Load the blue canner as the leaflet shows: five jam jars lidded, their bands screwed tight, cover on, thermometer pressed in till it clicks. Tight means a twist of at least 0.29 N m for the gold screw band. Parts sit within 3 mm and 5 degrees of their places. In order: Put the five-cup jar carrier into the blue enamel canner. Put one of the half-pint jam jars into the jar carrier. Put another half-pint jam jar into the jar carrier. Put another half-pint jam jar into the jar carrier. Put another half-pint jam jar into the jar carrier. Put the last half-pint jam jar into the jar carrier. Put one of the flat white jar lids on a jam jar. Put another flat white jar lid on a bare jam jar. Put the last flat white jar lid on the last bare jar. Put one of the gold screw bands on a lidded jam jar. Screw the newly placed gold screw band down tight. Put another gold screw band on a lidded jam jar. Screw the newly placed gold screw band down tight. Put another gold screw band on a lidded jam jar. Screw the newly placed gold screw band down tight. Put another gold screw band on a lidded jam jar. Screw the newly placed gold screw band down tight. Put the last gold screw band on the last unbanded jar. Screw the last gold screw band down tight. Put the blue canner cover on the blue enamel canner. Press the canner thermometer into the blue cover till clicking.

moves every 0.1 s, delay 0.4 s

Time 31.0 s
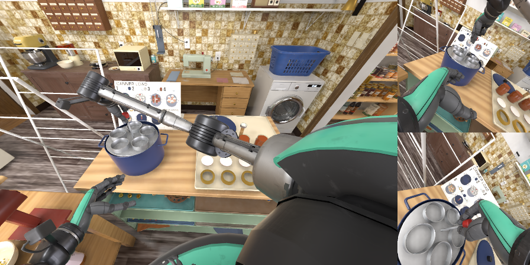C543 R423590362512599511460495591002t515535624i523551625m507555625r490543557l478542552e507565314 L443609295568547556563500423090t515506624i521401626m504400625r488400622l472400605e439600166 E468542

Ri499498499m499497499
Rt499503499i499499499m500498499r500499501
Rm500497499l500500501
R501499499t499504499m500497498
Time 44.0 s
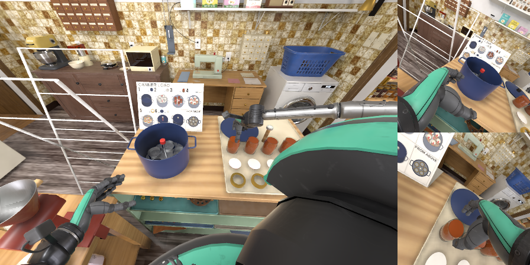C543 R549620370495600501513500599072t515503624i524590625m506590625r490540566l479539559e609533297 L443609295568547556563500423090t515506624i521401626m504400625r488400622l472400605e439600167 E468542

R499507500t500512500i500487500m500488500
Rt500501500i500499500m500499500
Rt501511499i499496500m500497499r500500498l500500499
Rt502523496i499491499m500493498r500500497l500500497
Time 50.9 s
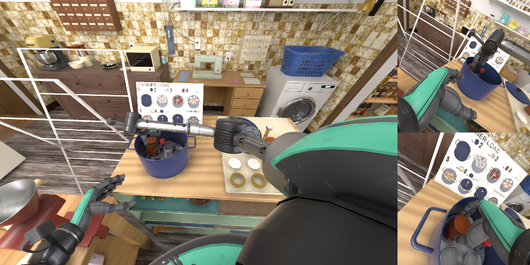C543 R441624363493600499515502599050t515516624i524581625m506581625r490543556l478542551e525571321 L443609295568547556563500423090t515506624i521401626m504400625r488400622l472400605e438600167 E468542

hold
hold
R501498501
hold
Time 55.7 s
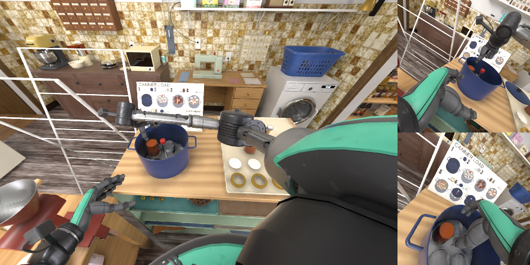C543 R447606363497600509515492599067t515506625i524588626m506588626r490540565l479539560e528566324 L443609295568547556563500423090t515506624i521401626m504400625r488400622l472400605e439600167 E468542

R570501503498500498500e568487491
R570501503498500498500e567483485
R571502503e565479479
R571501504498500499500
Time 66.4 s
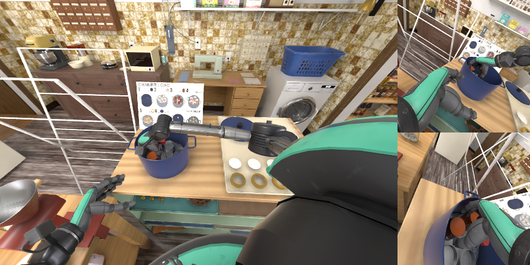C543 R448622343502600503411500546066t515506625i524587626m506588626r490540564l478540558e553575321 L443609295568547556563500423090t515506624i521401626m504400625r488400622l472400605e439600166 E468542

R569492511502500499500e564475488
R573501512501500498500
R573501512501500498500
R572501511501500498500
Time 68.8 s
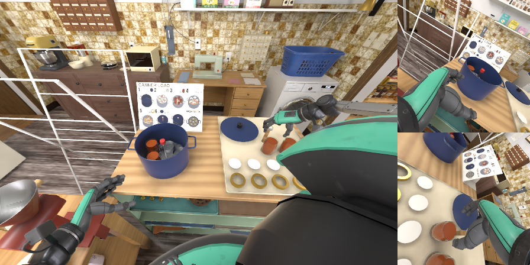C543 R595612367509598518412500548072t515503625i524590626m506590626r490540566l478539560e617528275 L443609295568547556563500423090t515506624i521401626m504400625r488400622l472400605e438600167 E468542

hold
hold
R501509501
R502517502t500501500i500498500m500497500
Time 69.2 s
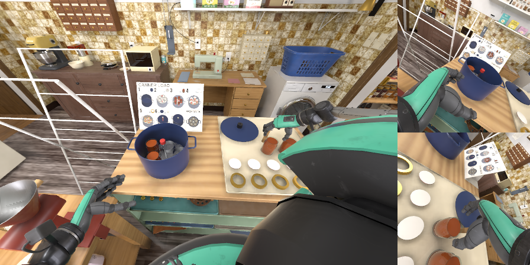C543 R597619368510598518412500548072t515503625i524590626m506590626r490540566l478539560e617531277 L443609295568547556563500423090t515506624i521401626m504400625r488400622l472400605e439600166 E468542

R501521502t500507500i500492500m500492500
R500519501t500511500i500489500m500488500
R500512500t500510500i500489500m500488500
Rt500510500i500490500m500493500
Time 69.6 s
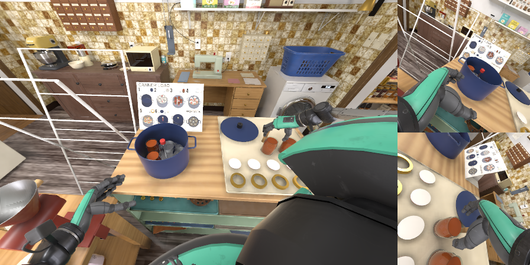C543 R598620368510598518412500548072t515503625i524590626m506590626r490540566l478539560e617531278 L443609295568547556563500423090t515506624i521401626m504400625r488400622l472400605e439600167 E468542

Rt500499500i499500500m500499500
Rt501510499i499496499m500495498r500500499l501500499
R501499500t502521497i499491498m500490497r500500497l501500497
R501491500t502530494i499486498m500486496
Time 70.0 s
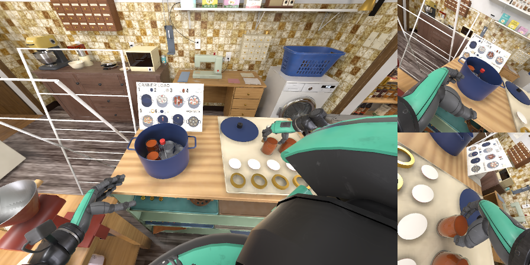C543 R598627368510598518412500548053t515511625i524579626m506579626r490540566l478539560e616534281 L443609295568547556563500423090t515506624i521401626m504400625r488400622l472400605e438600166 E468542

R500480500t502528494r500500497
R499466499501500500500t501530494i498484498m500484496r500500497l500500498
R499453499i498483497l500500498
R497441499r500500497l501501498
R492435500r500500497l501501498
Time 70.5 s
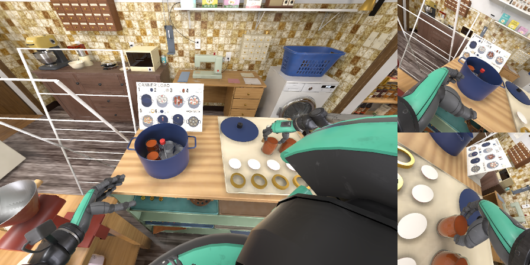C543 R598625368510598518412500548050t515513625i524579625m506579625r490540563l479539557e616534280 L443609295568547556563500423090t515506624i521401626m504400625r488400622l472400605e438600166 E468542

R476440500500498500500
R458450502499496500500i498485497r500501497l500500498
R442465503499495500500
R435478503500495500500
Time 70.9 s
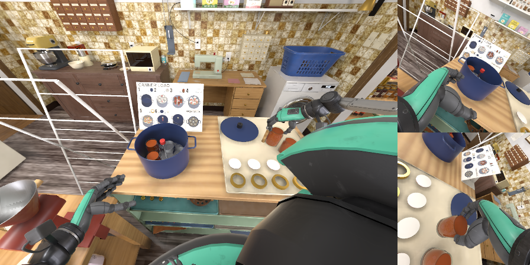C543 R597606368510598519412500547050t515513625i524578625m506578625r490540560l479540555e618528274 L443609295568547556563500423090t515506624i521401626m504400625r488400622l472400605e438600166 E468542

R431489503500495501500r499501499l500501499
R430494503500494501500
R430496503501494501500
R430498503501494500500t502530493r500502499l500501499
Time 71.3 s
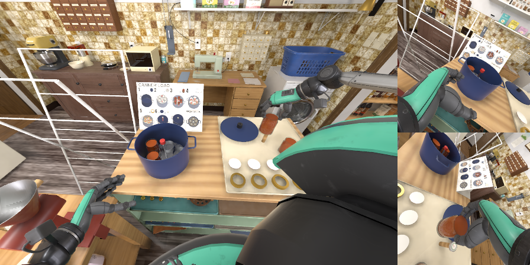C543 R579588369510598519410501543050t515513625i524578625m506578625r491541557l479540552e617522273 L443609295568547556563500423090t515506624i521401626m504400625r488400622l472400605e438600167 E468542

R430498503500495500500
R429498503500494500500
R430498503501494501500
R430498503501495501500
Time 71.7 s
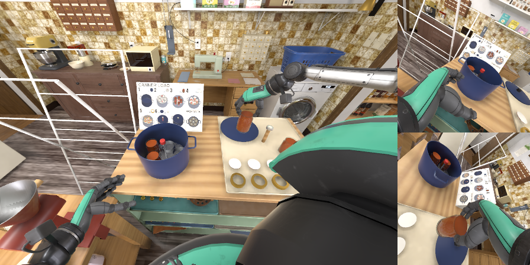C543 R551587370508598519406500535050t515513625i524578625m506578625r490542556l478541552e614524283 L443609295568547556563500423090t515506624i521401626m504400625r488400622l472400605e438600166 E468542

R430497502501495501500
R430497502501494500500
R430498502500494500500
R430498503500494500500
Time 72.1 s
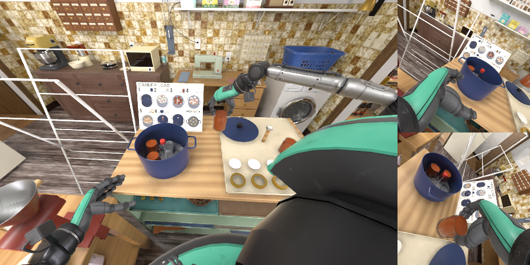C543 R526587371507598520404501528050t515513624i524578625m506578625r490543556l478542551e607535300 L443609295568547556563500423090t515506624i521401626m504400625r488400622l472400605e439600166 E468542

R430498503501494500500
R431498502501494501500
R438498501501495501500
R447498501501496500500
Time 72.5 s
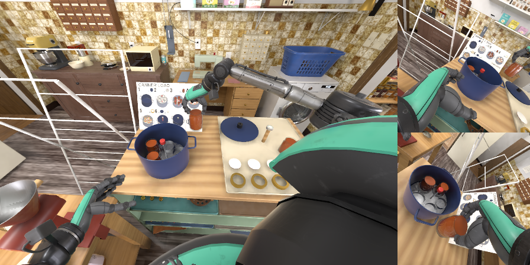C543 R494587373505598519402501520050t515513624i524578625m506578625r490543556l478542551e590550317 L443609295568547556563500423090t515506624i521401626m504400625r488400622l472400605e439600166 E468542

R461498501501497500500
R475498500501497501500
R489498501
hold
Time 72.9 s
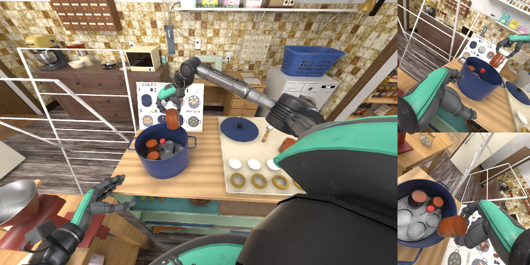C543 R467587374503598520401500512050t515513624i524578625m506578625r490543556l478542551e566556327 L443609295568547556563500423090t515506624i521401626m504400625r488400622l472400605e439600166 E468542

hold
hold
R500499499
hold
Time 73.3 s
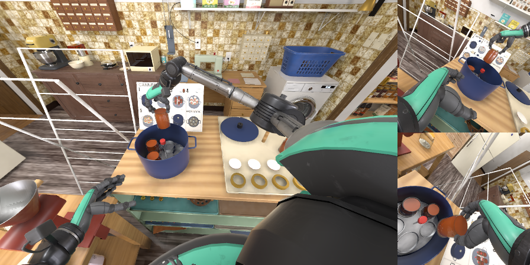C543 R458587375502598521400500509050t515513624i524578625m506578625r490543556l478542551e554557329 L443609295568547556563500423090t515506624i521401626m504400625r488400622l472400605e439600166 E468542

hold
hold
hold
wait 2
R501498499
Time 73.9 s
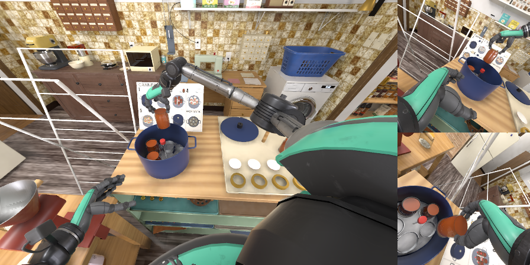C543 R458587375502598521400500509050t515513624i524578625m506578625r490543556l478542551e554557329 L443609295568547556563500423090t515506624i521401626m504400625r488400622l472400605e439600166 E468542

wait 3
R500507499
R500518499499500500500
R500533499
R500542499499500500500
R500551499499500500500e501516495
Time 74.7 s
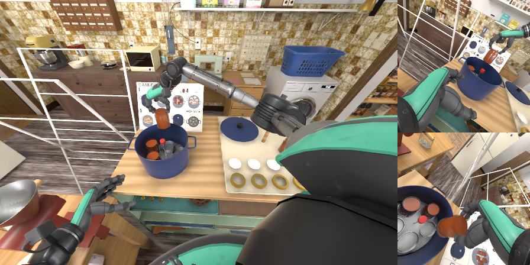C543 R458587375502598521400500509050t515513624i524578625m506578625r490543556l478542551e555557329 L443609295568547556563500423090t515506624i521401626m504400625r488400622l472400605e439600166 E468542

R500553500499500500500e500516494
R500546499e498515495
R500534499e498512495
R500523499e498508497
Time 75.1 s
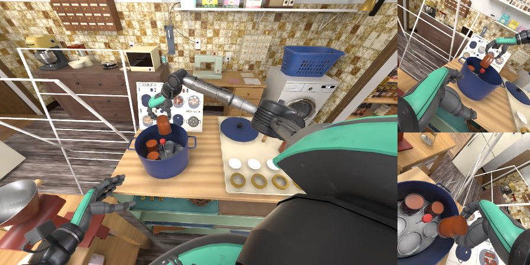C543 R458599374502598520400500509050t515513624i524578625m506578625r490543556l478542551e555562327 L443609295568547556563500423090t515506624i521401626m504400625r488400622l472400605e439600166 E468542

R500515499
R501511500
R501511500
R500511499
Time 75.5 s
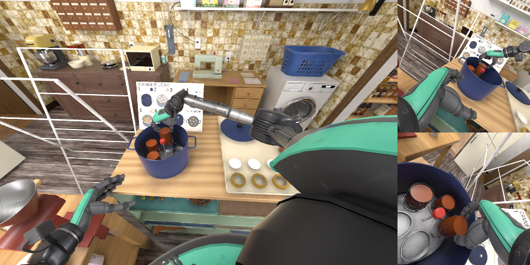C543 R458618374502598518400500509050t515513624i524578625m506578625r490543556l478542551e554567325 L443609295568547556563500423090t515506624i521401626m504400625r488400622l472400605e439600166 E468542

R500510499
R500505499
hold
R500499499
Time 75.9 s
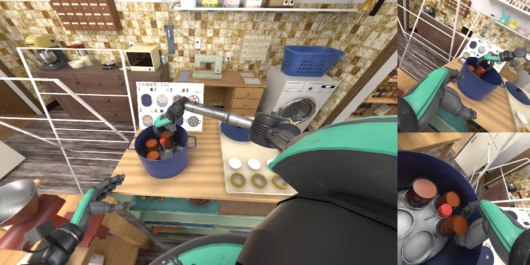C543 R458623374502598519400500509050t515513624i524578625m506578625r490543556l478542551e554569324 L443609295568547556563500423090t515506624i521401626m504400625r488400622l472400605e439600166 E468542

hold
hold
Rt500515498i500492499m500492498
Rt500501500i500500501m500499500
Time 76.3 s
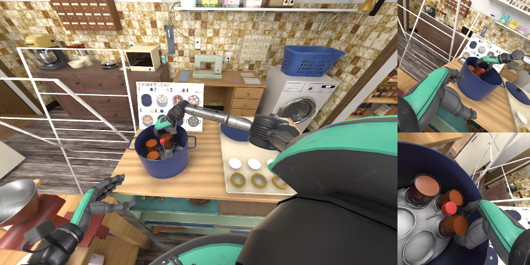C543 R458627374502598519400500509050t515513624i524578625m506578625r490543556l478542551e554570324 L443609295568547556563500423090t515506624i521401626m504400625r488400622l472400605e439600166 E468542

Rt500499500i500501500m500501500
Rt500499500i499502500m500502500
Rt500499500i500502500m500502500
Rt500498500i500503500m500503500
Rt500493500i500507500m500507500r500498504l500499503
Rt500495500r500499503
R500499500t500497500r500498507l501498506
R500497500t500501500r500500504l500499503
R500489500r500500504l500500503
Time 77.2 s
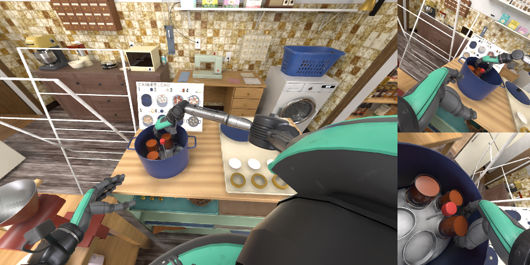C543 R458627374502598519400500509058t515509624i524582626m506582626r490543556l478542551e553570324 L443609295568547556563500423090t515506624i521401626m504400625r488400622l472400605e439600167 E468542

R500478500r500500502l500500502
R501462500r500500502
R506451500500501500500
R524451500499504500500r500500502l500500501
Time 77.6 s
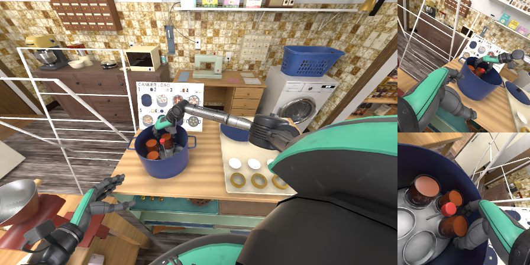C543 R458626374502598519400500509067t515505624i524587626m506587626r490541562l478540556e554570324 L443609295568547556563500423090t515506624i521401626m504400625r488400622l472400605e439600166 E468542

R544461498498507500500t500497500i500503500m500503500r500499501
R561477498498510500500r500499501e555482491
R569492497498511500500r500499501l501499501
R573501497497512500500
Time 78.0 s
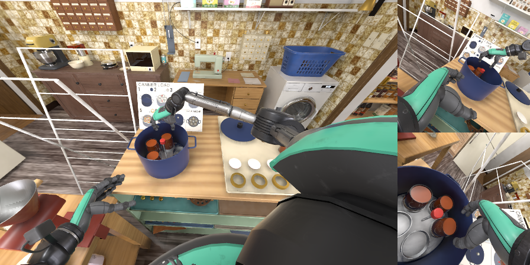C543 R459613374502598519400500510066t515506624i524587626m506588626r490541564l478540558e556566326 L443609295568547556563500423090t515506624i521401626m504400625r488400622l472400605e439600166 E468542

R572502497497512500500
R572501497497511500500
R572501497498511501500
R572502497498511501500
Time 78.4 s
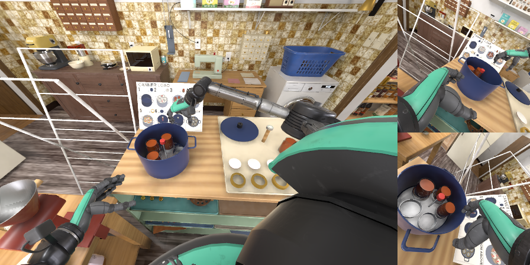C543 R484602373504599517403500524071t515504624i524590626m506590626r490540566l478539559e576559322 L443609295568547556563500423090t515506624i521401626m504400625r488400622l472400605e438600166 E468542

R572501497497512501500
R572501497497512500500
R571501497498511500500e519458465
R571501497498511501500e515466465
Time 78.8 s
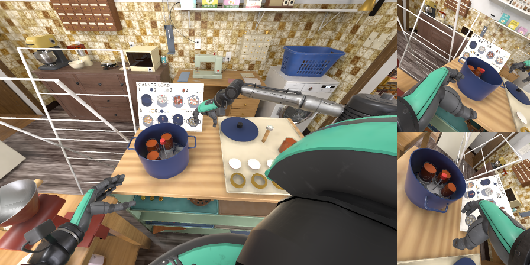C543 R513603372505599513408499539072t515503624i524590626m506590626r490540566l479539560e598547310 L443609295568547556563500423090t515506624i521401626m504400625r488400622l472400605e439600166 E468542

R571500498498511501500
R572501497498512501500
R571501497498512501500
R571501497498512501500
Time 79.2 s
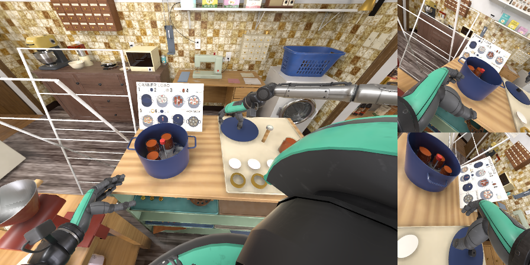C543 R542603370506599510416500554072t515503624i524590626m506590626r490540566l479539560e610528295 L443609295568547556563500423090t515506624i521401626m504400625r488400622l472400605e438600167 E468542

R571500497498511501500
R571501497498511501500
R571502497498511501500
R570507497498511501500
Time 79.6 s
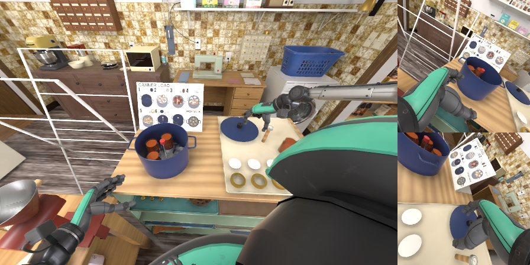C543 R568603369505600507425499566072t515503624i524590626m506590626r490540566l479539560e614520282 L443609295568547556563500423090t515506624i521401626m504400625r488400622l472400605e438600167 E468542

R567513497498511501500
R555524498499509501500
R539532499500507501500
R521531500
